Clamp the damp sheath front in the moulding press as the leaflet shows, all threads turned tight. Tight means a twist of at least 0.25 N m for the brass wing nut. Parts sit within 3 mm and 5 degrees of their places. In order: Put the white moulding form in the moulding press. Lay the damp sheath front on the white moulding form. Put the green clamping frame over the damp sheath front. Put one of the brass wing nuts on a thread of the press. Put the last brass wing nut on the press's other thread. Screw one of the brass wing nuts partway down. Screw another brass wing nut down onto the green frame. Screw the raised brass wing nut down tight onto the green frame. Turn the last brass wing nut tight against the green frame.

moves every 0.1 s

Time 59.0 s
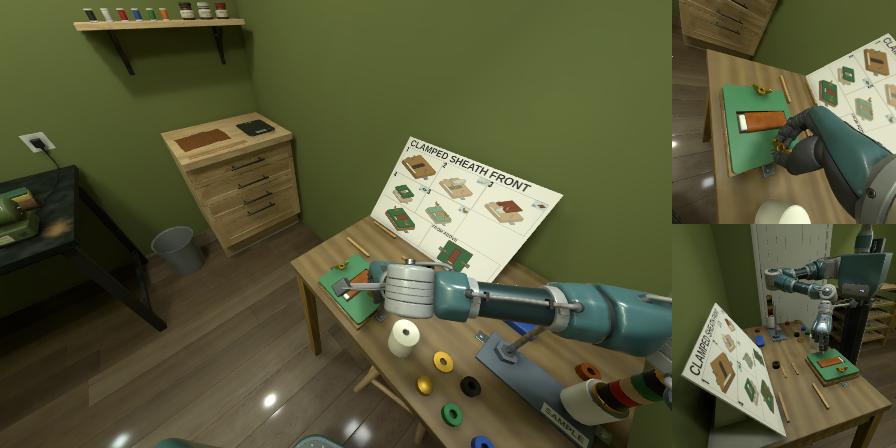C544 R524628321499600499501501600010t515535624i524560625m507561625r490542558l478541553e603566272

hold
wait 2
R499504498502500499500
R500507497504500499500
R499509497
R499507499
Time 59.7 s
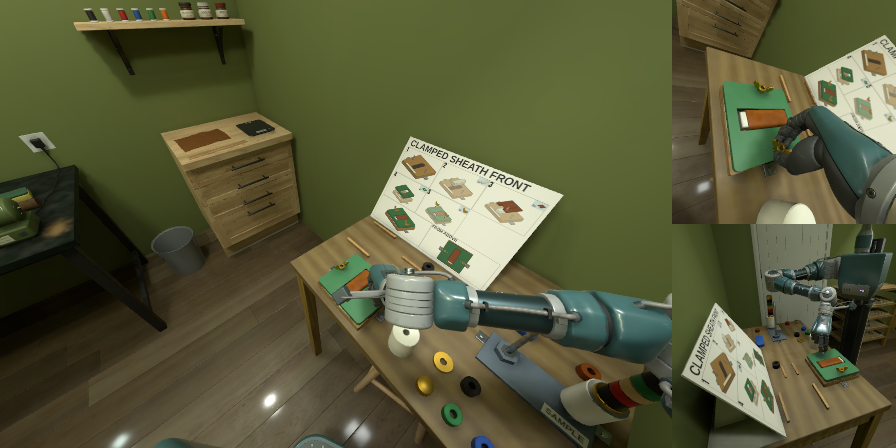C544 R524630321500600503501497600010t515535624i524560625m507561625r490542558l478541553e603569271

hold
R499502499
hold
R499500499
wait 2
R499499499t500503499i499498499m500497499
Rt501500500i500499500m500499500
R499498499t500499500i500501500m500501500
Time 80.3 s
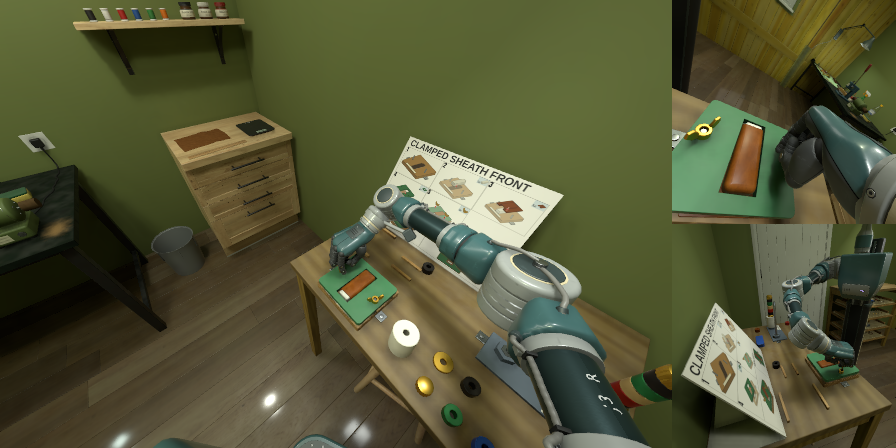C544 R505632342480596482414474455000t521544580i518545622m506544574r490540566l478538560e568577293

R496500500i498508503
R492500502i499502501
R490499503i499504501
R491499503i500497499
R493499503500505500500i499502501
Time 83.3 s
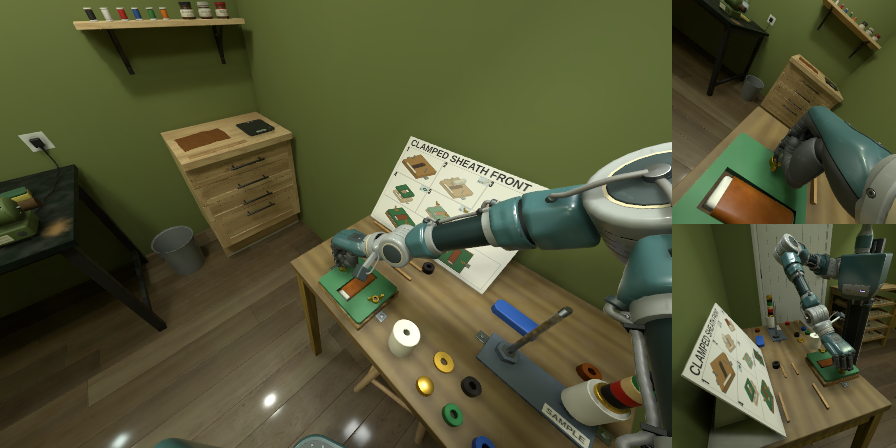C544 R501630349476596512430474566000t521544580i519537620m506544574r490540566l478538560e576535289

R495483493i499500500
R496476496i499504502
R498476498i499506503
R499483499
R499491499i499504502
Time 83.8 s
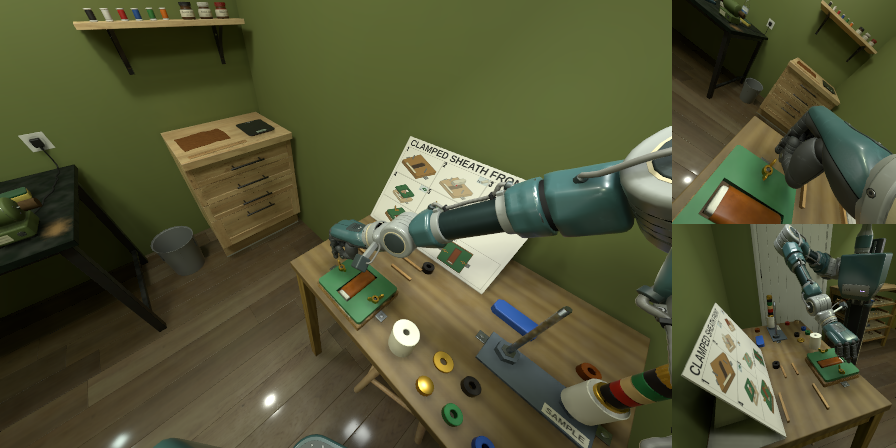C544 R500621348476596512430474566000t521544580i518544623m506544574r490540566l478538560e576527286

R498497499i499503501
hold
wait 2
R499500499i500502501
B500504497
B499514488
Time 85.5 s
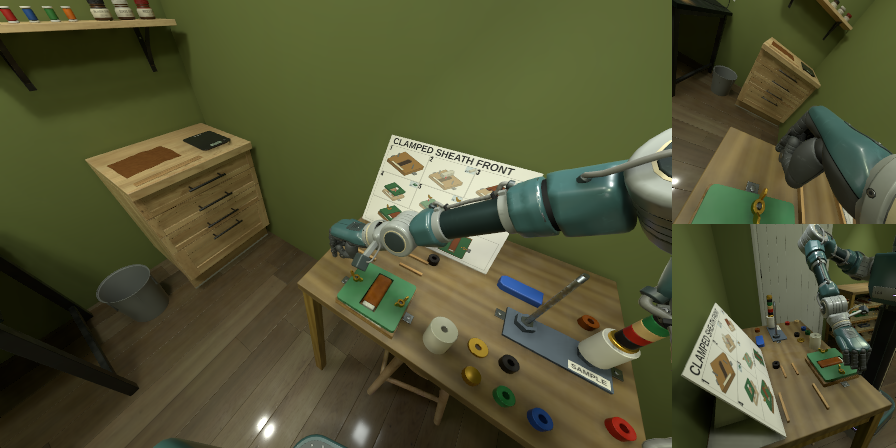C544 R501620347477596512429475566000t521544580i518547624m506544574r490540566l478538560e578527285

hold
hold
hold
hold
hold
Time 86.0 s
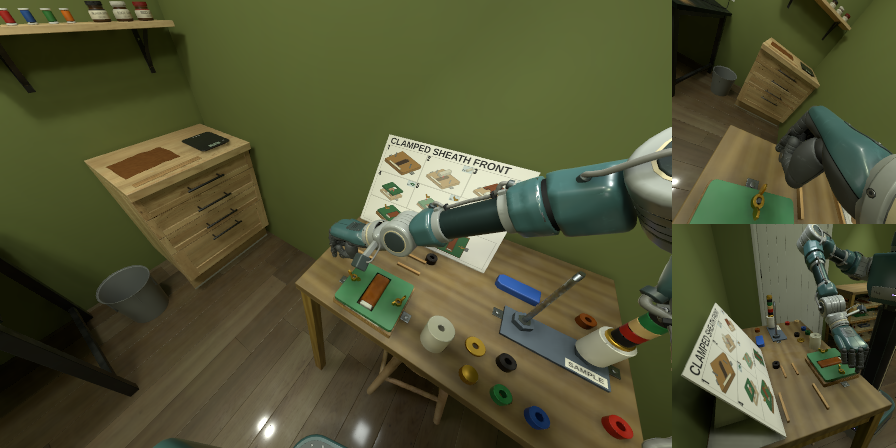C544 R500620347476596512429474566000t521544580i518547624m506544574r490540566l478538560e577527286

hold
hold
R504501493500494500500
R512502489500488500500
R528503486500483499500e569594470
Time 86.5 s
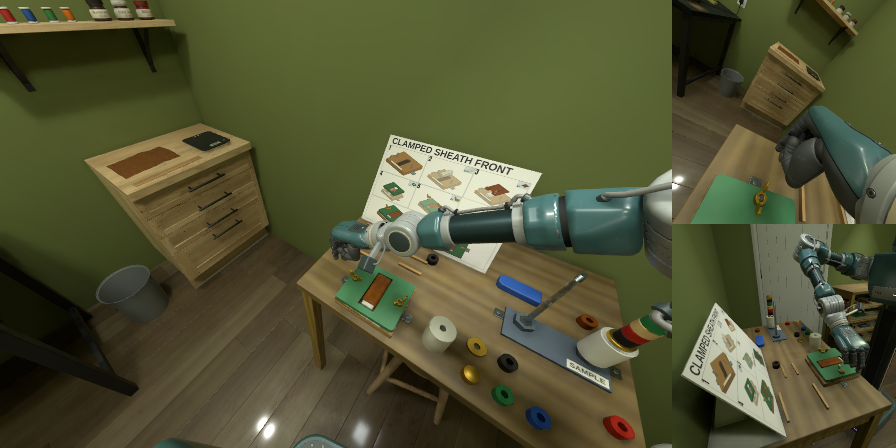C544 R502621345475596510424474560000t521544580i518547624m506544574r490540566l478538560e590540283

R535503483500479499500e549581467
R533503478500475500500e529559472
R531504477500473500500
R532503477500472500500
R533504476500471500500
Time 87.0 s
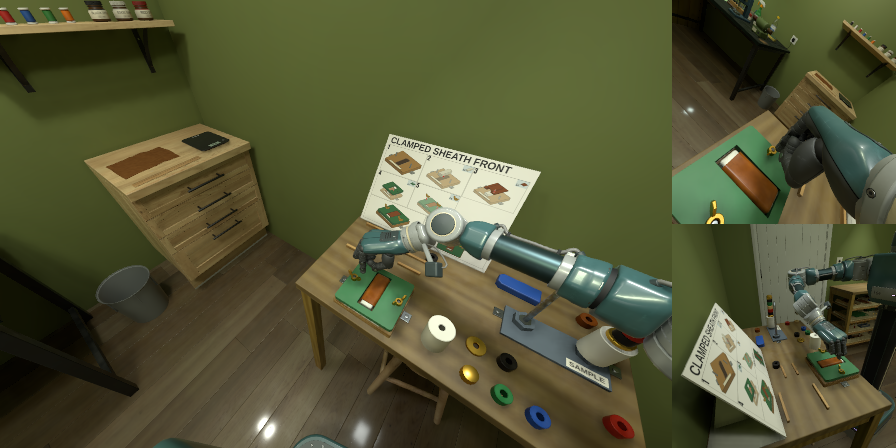C544 R519622334474597499406475522000t521544580i518547624m506544574r490540566l478538560e605568269

R532503476500471500500e502510495
R531503477499472500500e500503499
R527503480499476499500
R522503484499480499500
R514501489500486499500
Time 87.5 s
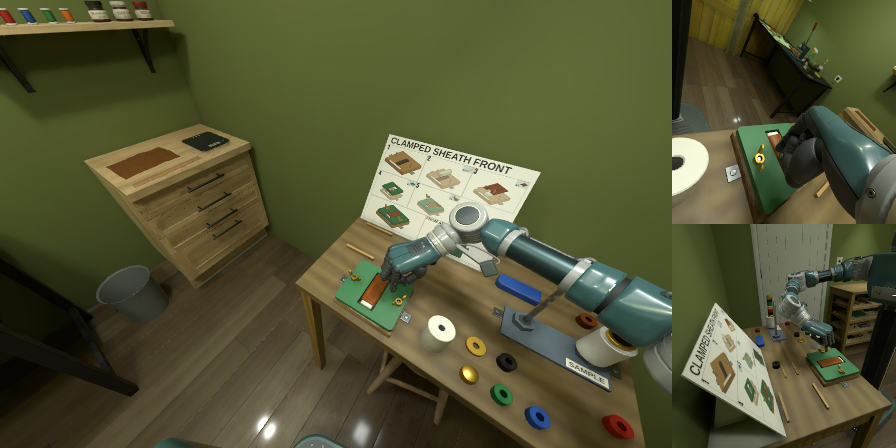C544 R535624323476596488406474479000t521544580i518547624m506544574r490540566l478538560e606572267

R508501493500491499500
hold
R501500498
hold
R499500499500499500500
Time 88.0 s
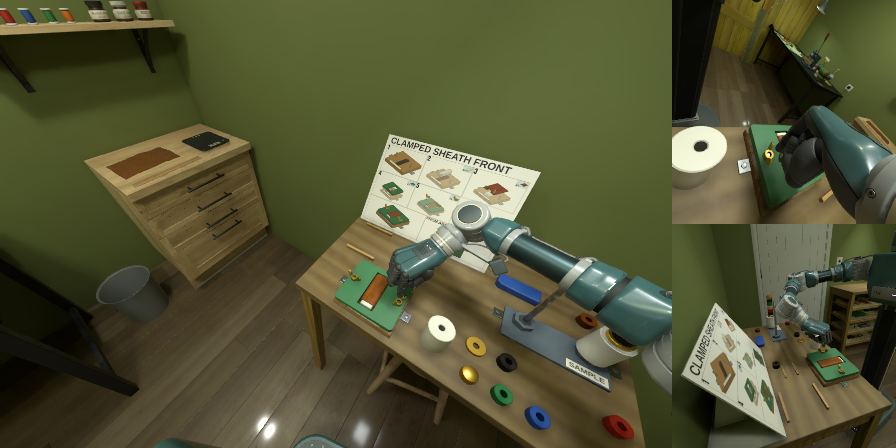C544 R538624321478596486408474472000t521544580i518547624m506544574r490540566l478538560e606572267

hold
hold
hold
R500502489
R501505480500501500500
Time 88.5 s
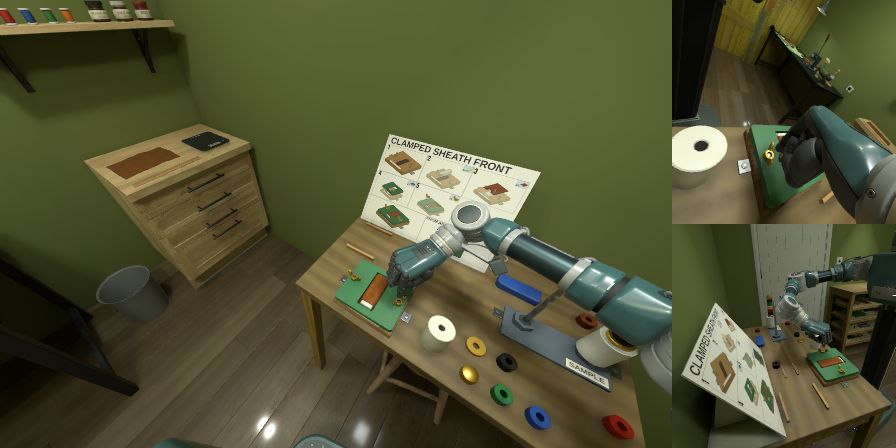C544 R538625320477596486408474471000t521544580i518547624m506544574r490540566l478538560e606572266

R501510482
R500512491e503504494
R496512497e499501501
R494509500e497502504
R491505502
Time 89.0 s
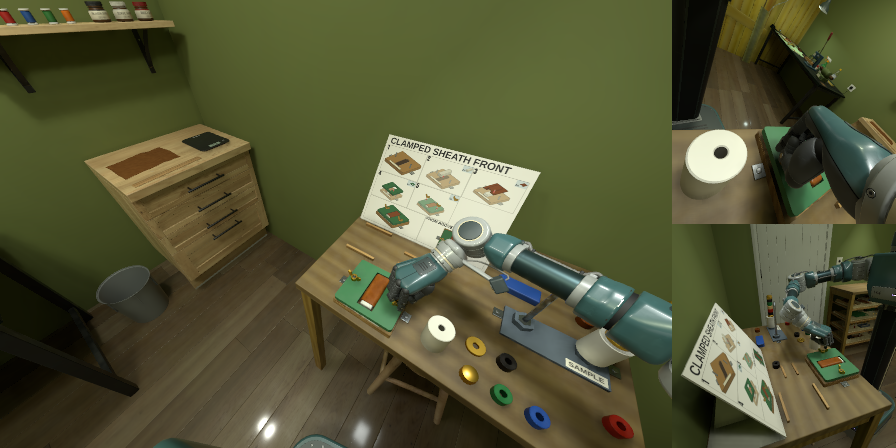C544 R538630315477596486408474472000t521544580i518547624m506544574r490540566l478538560e608573263

R489501504
R489499510
R493500516
R499500519i499501500
R506500519
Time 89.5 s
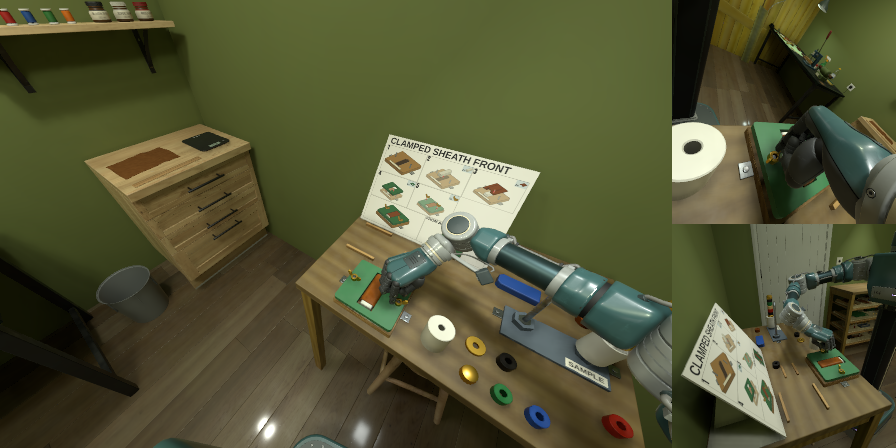C544 R534631321477596486408474472000t521544580i518548624m506544574r490540566l478538560e604575269

R512499515
R515499509i500501500
R516499501
R515500494500500499500i500497499
R511500486i501494499e510495489
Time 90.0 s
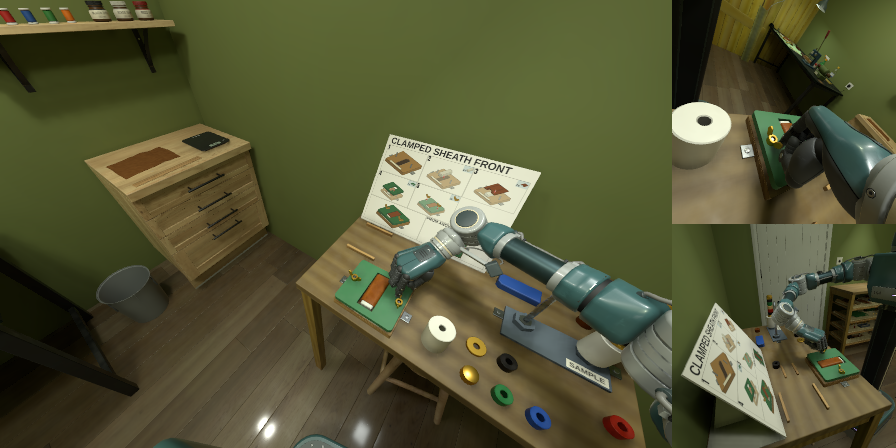C544 R541631324477596486408474472000t521544580i516555626m506544574r490540566l478538560e604575268

R506500481i501493498
R499500476i501494498
R492500477i501495499
R486500483i500497499
R482501491i500498500
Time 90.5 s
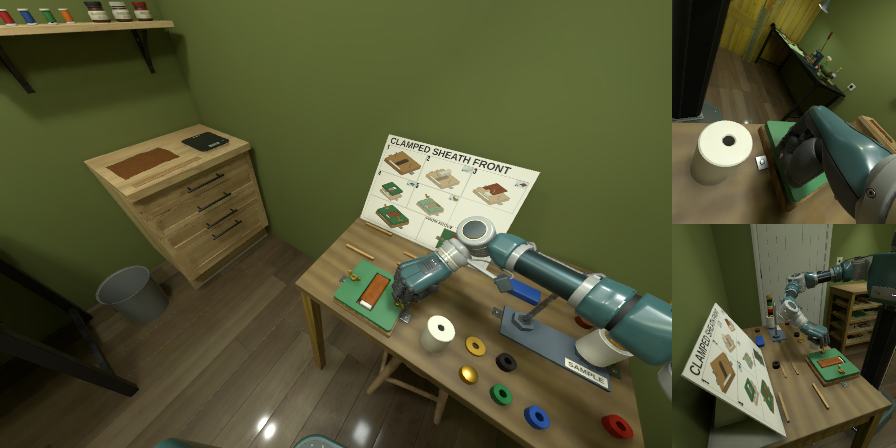C544 R540631316478596486407474472000t521544580i518542622m506544574r490540566l478538560e608574263

R481501499
R483501506i499503501
R488500513
R494500517i499503501e489498515
R501499519i499504501
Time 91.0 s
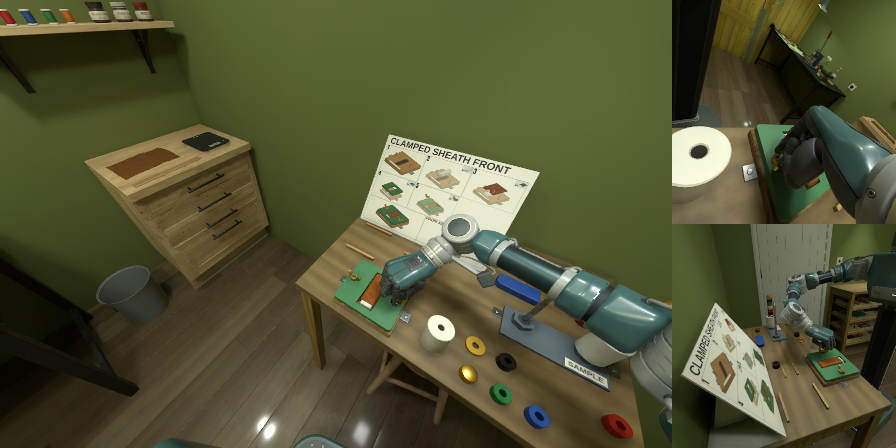C544 R534631320478596485408474472000t521543581i518544623m506544574r490540566l478538560e605575268

R507500520i499504501
R513500516i499504501
R517500508i499504501
R517500499i499504501
R515500491
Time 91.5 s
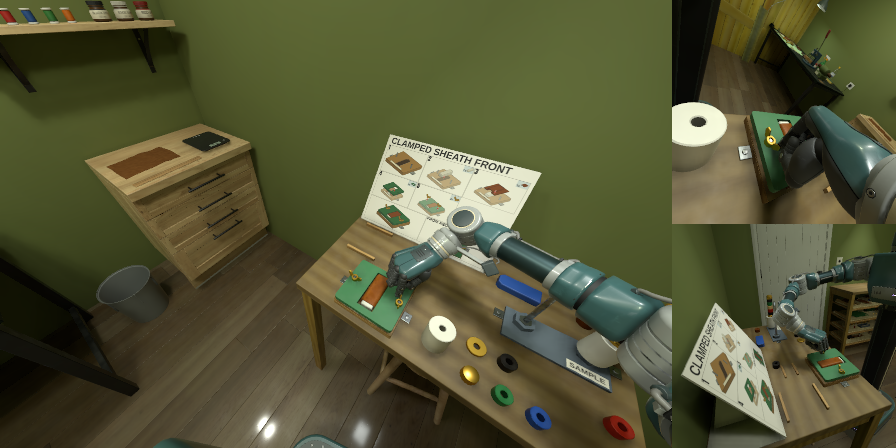C544 R540631325477596485408474472000t521544580i517551625m506544574r490540566l478538560e604575269

R510500485
R505500480i500499500
R497500477
R490500479i500501500e507498491
R484500486i500502500
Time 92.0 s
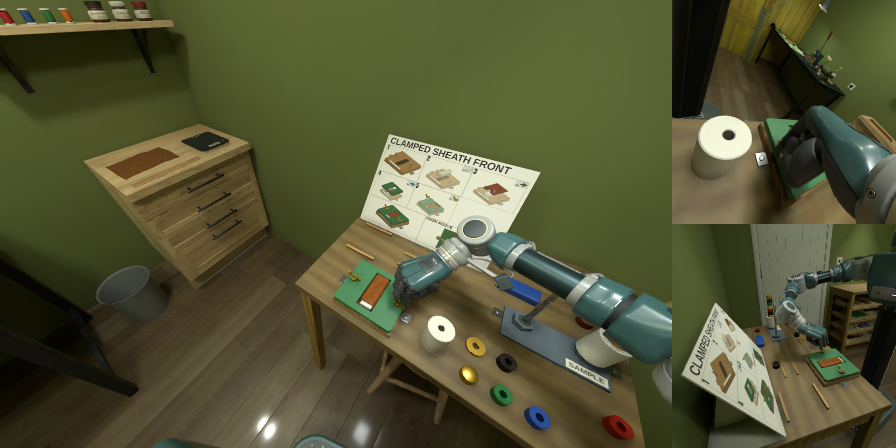C544 R541631317478596486407474472000t521544580i518546624m506544574r490540566l478538560e608574263

R482499493i499503501
R482500502i499505502
R485500509i499506502
R490500515
R495500519
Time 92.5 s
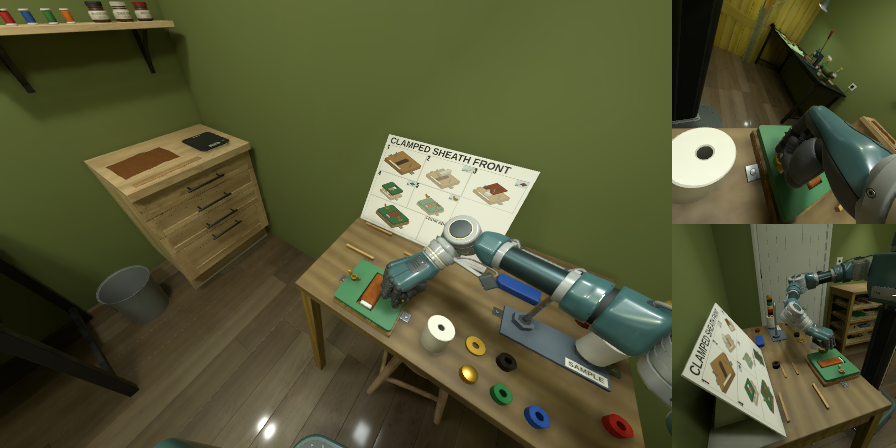C544 R535631318478596485408474472000t521544580i518546623m506544574r490540566l478538560e605575267

R502500519i499507502
R508499518i498507502
R514499512i500499500e497497504
R516499506e501496500
R516500497i501491497e506497494
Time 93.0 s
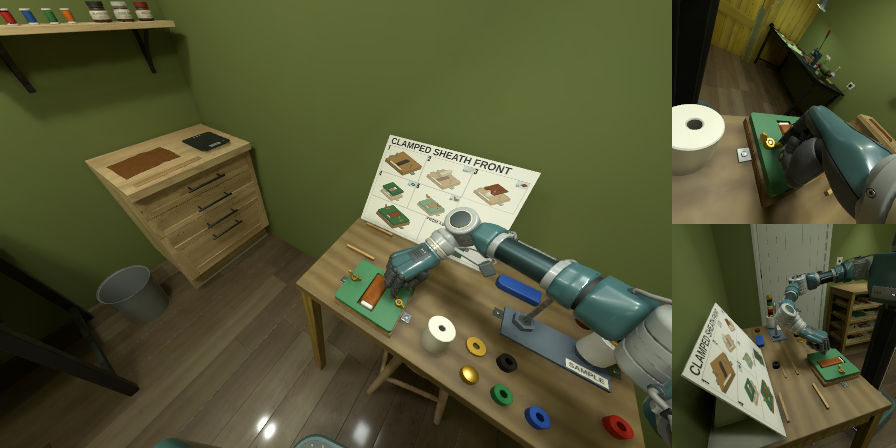C544 R539631325477596485408474472000t521544580i516557627m506544574r490540566l478538560e603575270

R514500490i502488496
R510500483i502486496
R504500478i502490497
R496501475i501492497
R489500479i501495497
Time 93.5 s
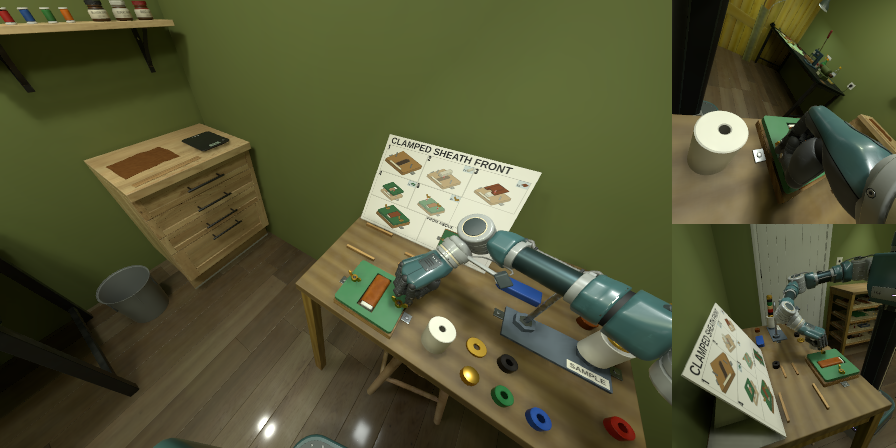C544 R542631318478596486407474472000t521543580i518543623m506544574r490540566l478538560e608575263

R485500488i500500499
R484500496i500502500
R486500501i499504501
R489499504i499505502
R491499506i499506502
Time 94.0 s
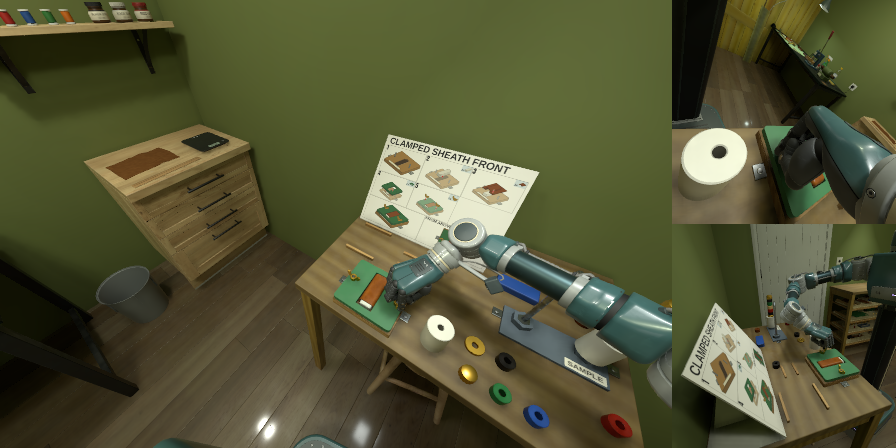C544 R536631316478596485408475472000t521542581i518541622m506544574r490540566l478538560e607575265

R493499506500502500500i499506502e498498503
R495500505501511500500i499506502e505497494
R496499505501519500500i498507502e512498483
R497499504501524500500e514499479
R497499505501525501500i498508502e514498478
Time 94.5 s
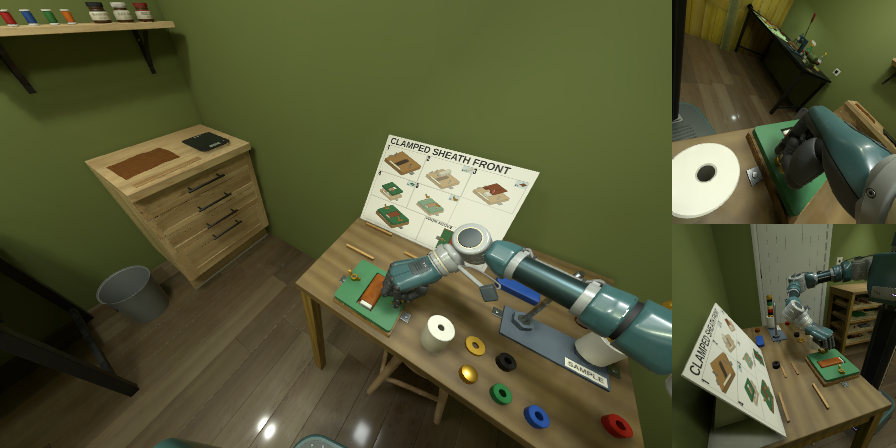C544 R535632318476597491403475493000t521543581i518543623m506544574r490540566l478538560e610574260

R498499506501525501500i498509503
R498499507501525500500
R499499507501525500500i498509503
R500499507501525500500i498510503
R501500508501526500500i498509503e508485487
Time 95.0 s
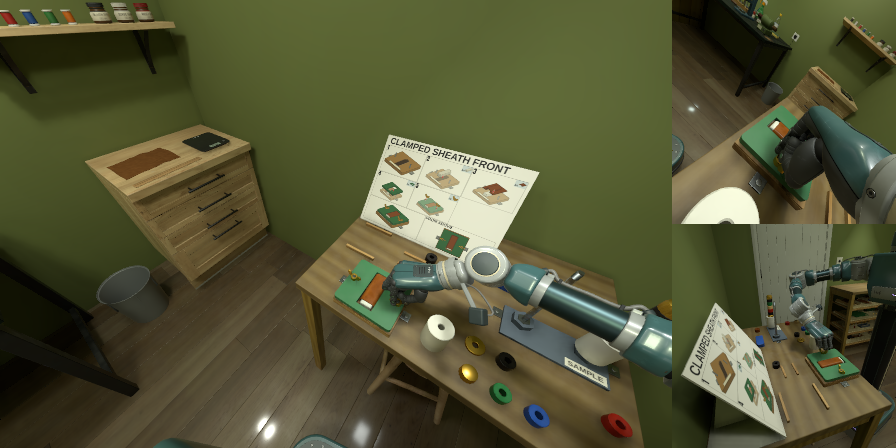C543 R534631320474596502409475534000t521543581i518543623m506544574r490540566l478538560e616572251

R502499508501525500500i498509503e507480490
R502499508501523500500e504477496
R503500508501520500500i498511503e502475500
R504499508501518500500i497512504e501481500
R504499507501517500500i497513504
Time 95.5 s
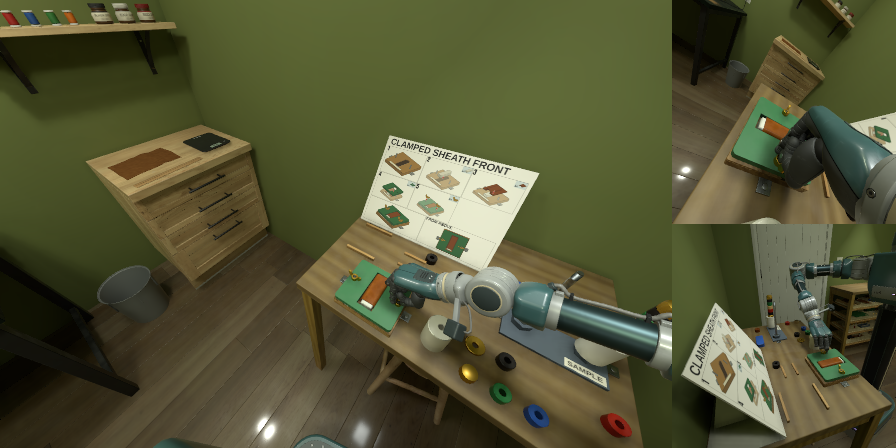C543 R535632322476597511428475565000t521543580i518543623m506544574r490540566l478538560e618561249

R504499507501516500500i497512503e504515488
R505499508501515500500i497514504e504531483
R507499507501511499500i497516505e502524487
Ri496517505e501508494
Ri497517504
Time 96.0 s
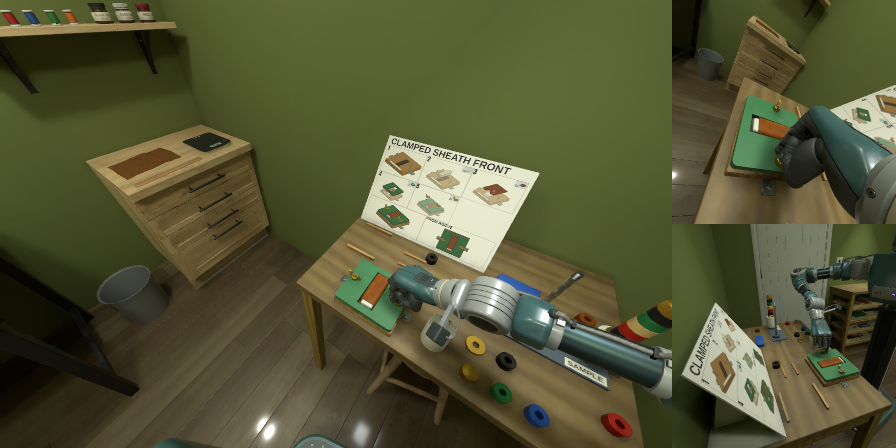C543 R535632322478596515442475577000t521544580i518544623m506544574r490540566l478538560e620569245

R506499509i496517504
R506499509502503499500
R507499508501512499500i496516504
R509499508501524499500
R511500509501533498500i496517504
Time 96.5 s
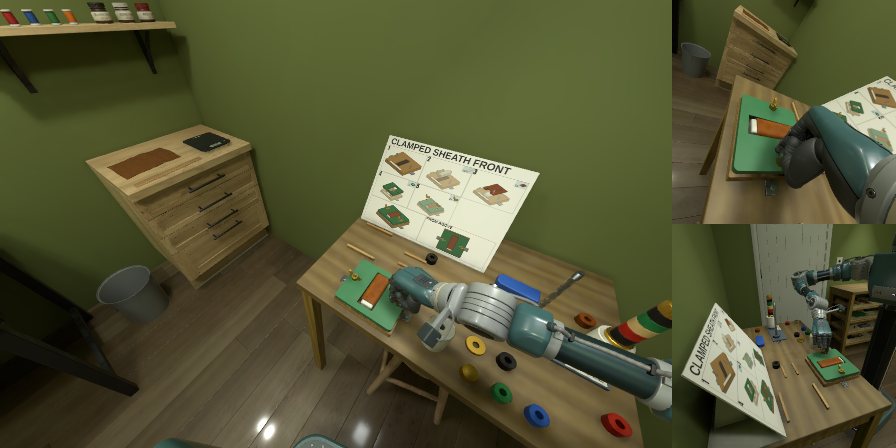C543 R535632322481596518454475585000t521544580i518545623m506544574r490540566l478538560e620576242

R514500510501537498500i496518504e491533500
R515499510502530499500i496519504e492521504
R516499510502517499500
hold
Ri495520504
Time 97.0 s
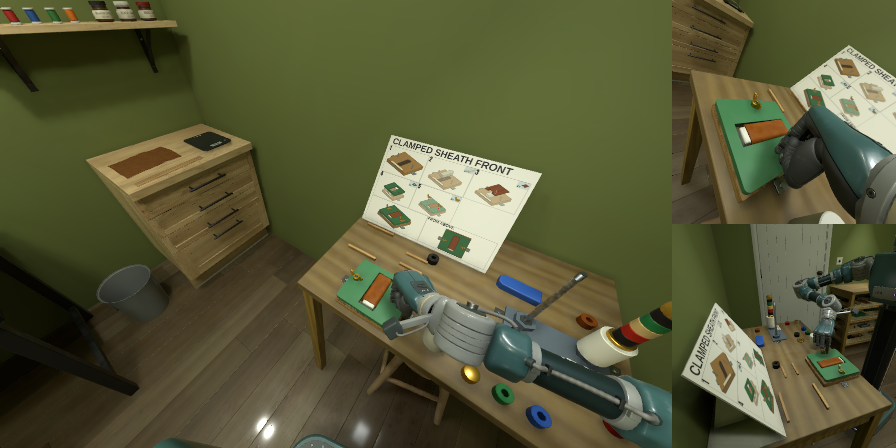C543 R536632322487596524487475596000t521544580i518543623m506544574r490540566l478538560e617586243

Ri495521504
R513499506
R508499499i494522505
R504494495i494522504
R501486495i494521504
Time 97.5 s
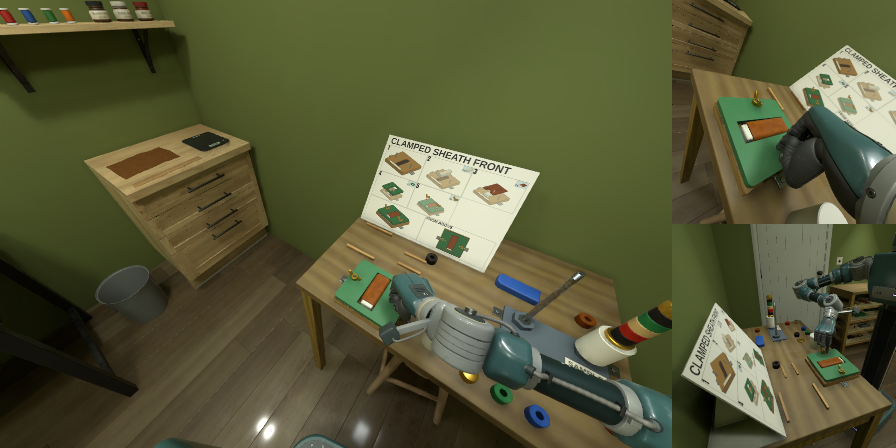C544 R535631319489596524488475596000t521544580i517551626m506544574r490540566l478538560e616587242

R495482504501496498500
R486482515501486499500
R477488525500477499500i498504500
R472495528500472500500i502486497e495477528
R471499528500471500500i503483497
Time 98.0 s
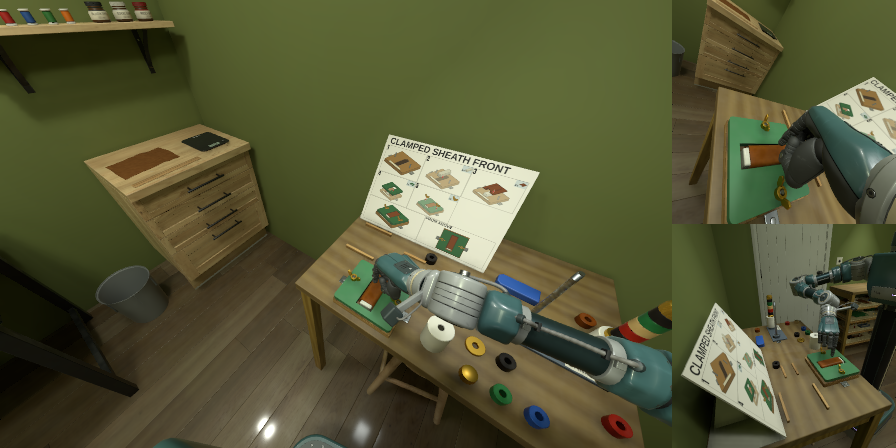C544 R525625328482597519457475587000t521544580i516557627m506544574r490540566l478538560e614580251

R472500528500471500500
R475499525500474500500
R480498521501479500500i500497499
R487499514501486500500
R492499508500492501500
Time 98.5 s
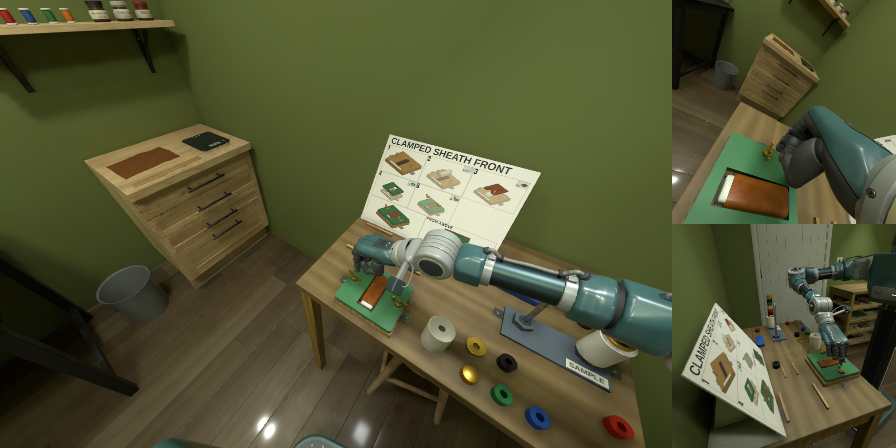C544 R515625339477597512428475565000t521544580i517548625m506544574r490540566l478538560e607566267

R495500503500496501500
R497500501500498500500
hold
hold
hold
R489503493500499500500
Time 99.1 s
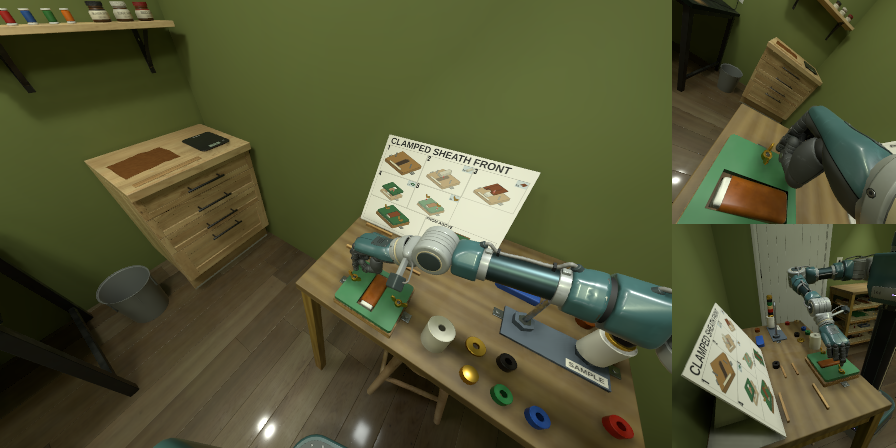C544 R514625340476596511427474563000t521544580i517548624m506544574r490540566l478538560e605566269

R480507489
R482512491
R491513496e496505504
R497512500e497503503
R499509503e497502503
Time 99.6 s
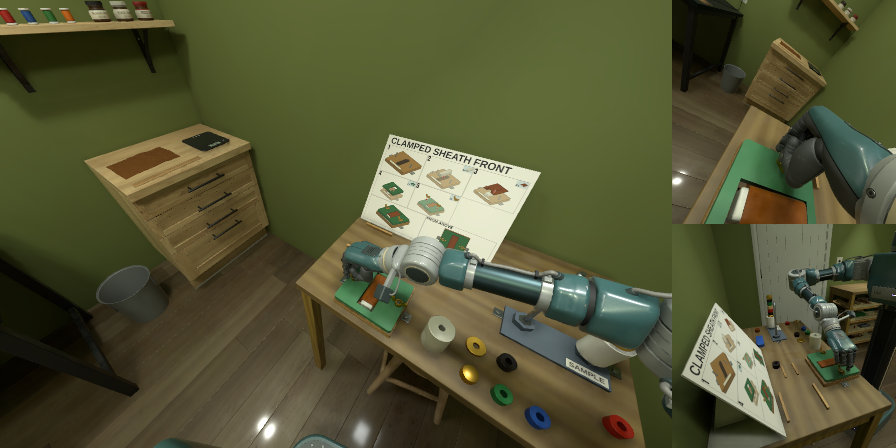C544 R508630337476596511426474562000t521544580i517548624m506544574r490540566l478538560e603568271

R499505505e497502503
R500501506500501500500
R500499505500508499500
R500499503500516499500
R500500502501522500500
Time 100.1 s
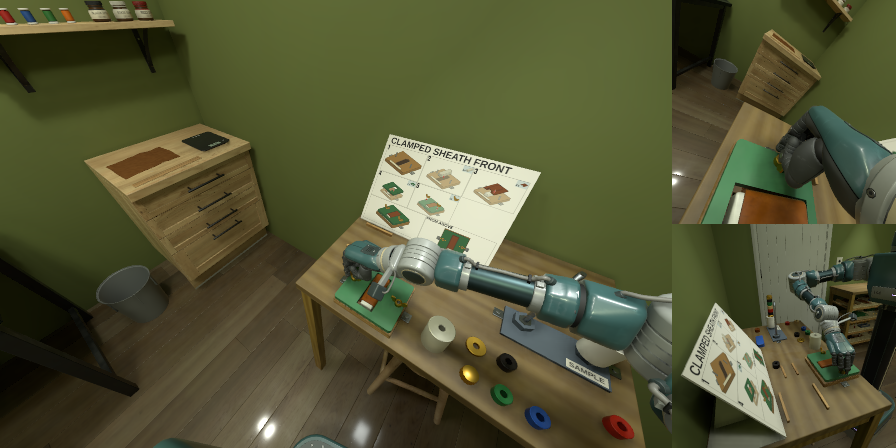C544 R509632339478597513433475570000t521544580i517548624m506544574r490540566l478538560e603573271

R502500503501525500500i500501500
R504500503501527500500i500501500
R505500504501526500500
R506499505501517500500i499503501
R506499505500507499500i499504502
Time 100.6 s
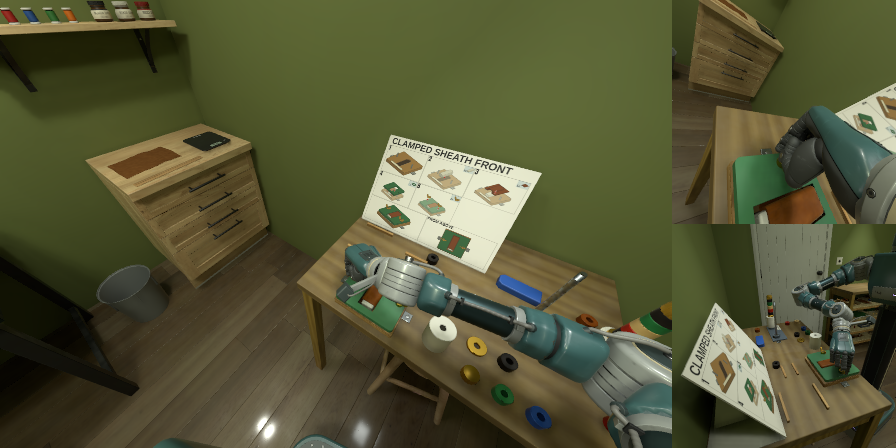C544 R509632341483596522466474590000t521544580i518546624m506544574r490540566l478538560e600590268

Ri499504502
Ri499503501
R507499503500502499500
R508499503501509499500
R510499503501517499500
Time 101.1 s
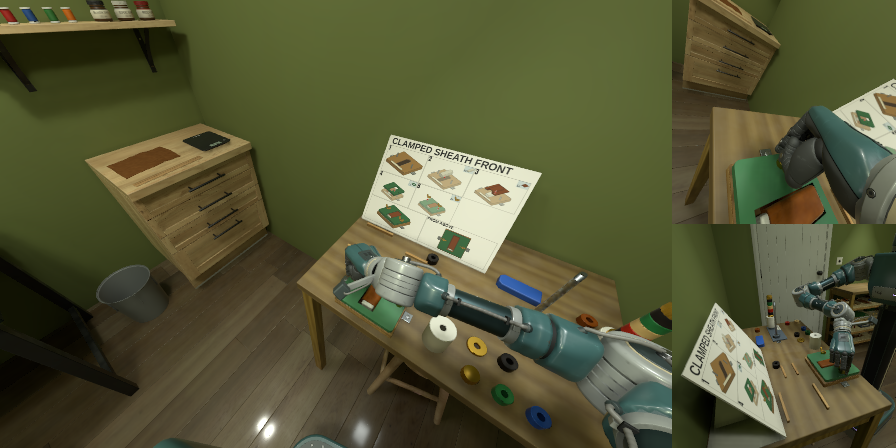C544 R509632341485596522471474592000t521544580i518545624m506544574r490540566l478538560e599591269

R511499503500521499500e490511504
R513499504500522499500i498503501e489508506
R514499503500522499500
R516499503500521498500
R517499503500514498500i498505501
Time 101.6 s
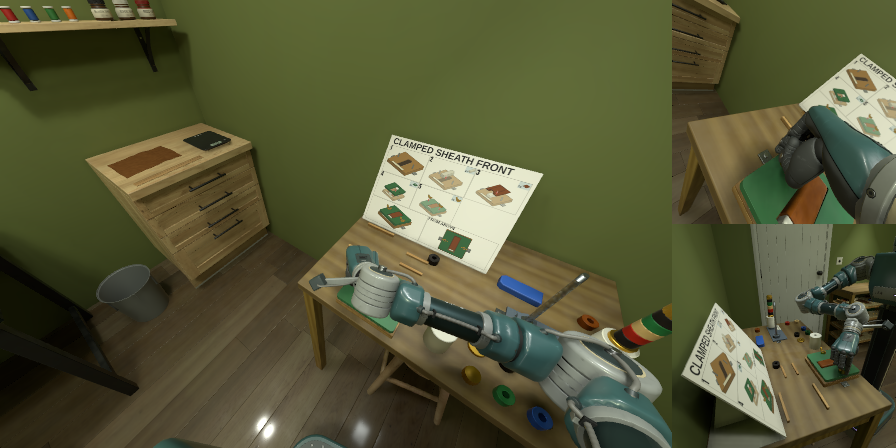C544 R510632341492596526504474597000t521544580i518544623m506544574r490540566l478538560e591598272

R517499502500507498500i498506502
Ri498506502
Ri497509503
R516499501i497508502
R511500497i497509503
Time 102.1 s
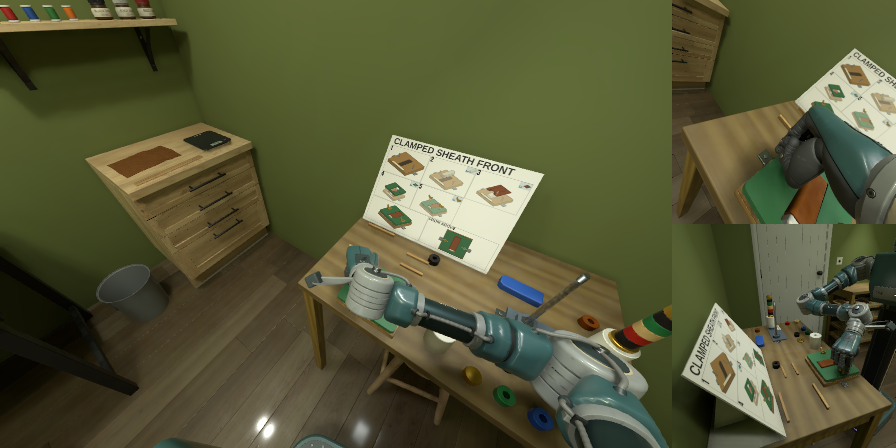C544 R510632341493596527508474596000t521544580i518545623m506544574r490540566l478538560e590599272

R505498493
R502490491i497508502
R504480491499501498500i497506501
R514465490495501498500e509478507
R527456486491501497500
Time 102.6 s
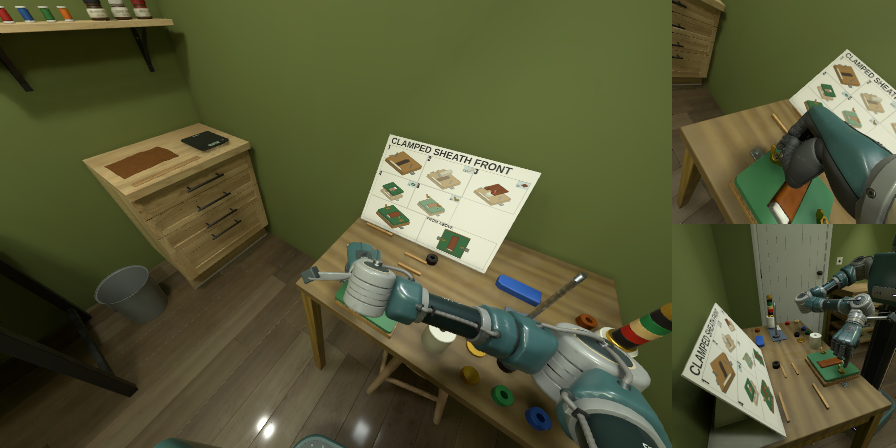C544 R512623336496597522510478597000t521544580i517552626m506544574r490540566l478538560e589597274

R529461484487500497500i500498499
R526466487486499497500i500497499
R521471489488499497500
R516478491490499498500i500502501
R510486493494500499500i500502501
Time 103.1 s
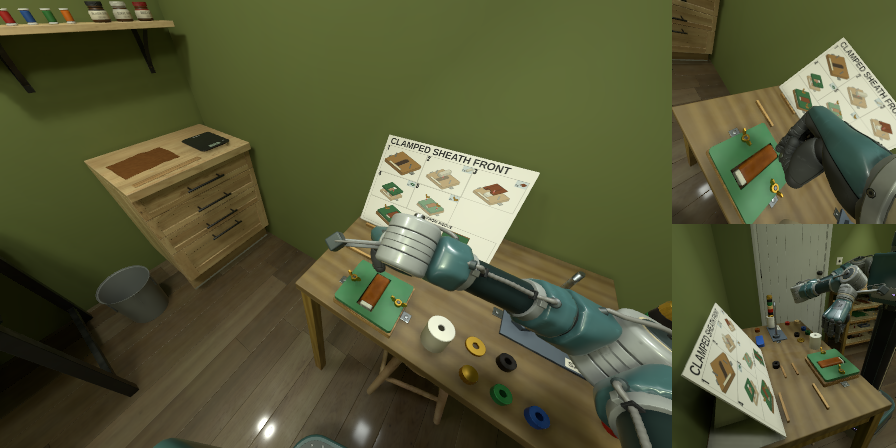C544 R524608330499600502509498600000t521544580i517548624m506544574r490540566l478538560e596584274

R506492496496500499500i500501500
R502496498
hold
hold
Ri500502501
hold
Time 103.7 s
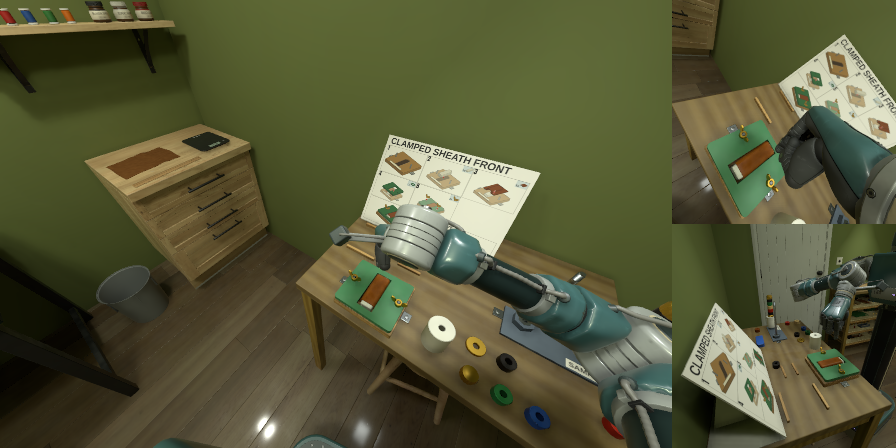C544 R525607329500600500509500600000t521544580i518546624m506544574r490540566l478538560e597583274

hold
hold
Ri499501500
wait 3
Ri500502501
hold
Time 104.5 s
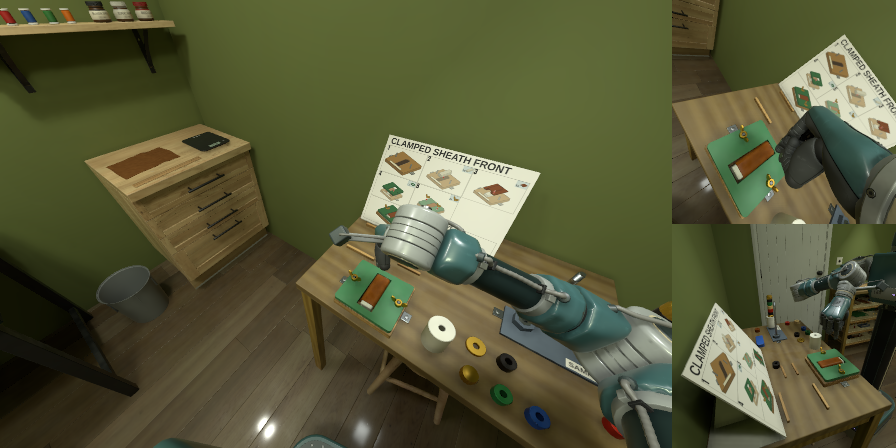C544 R525607329500600500509500600000t521544580i518546624m506544574r490540566l478538560e597583274

hold
hold
hold
hold
hold
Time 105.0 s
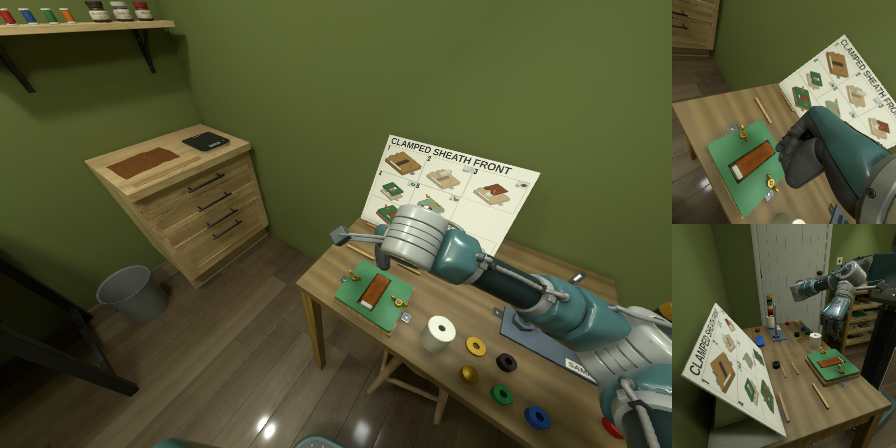C544 R525607329500600500509500600000t521544580i518547624m506544574r490540566l478538560e597583274

done
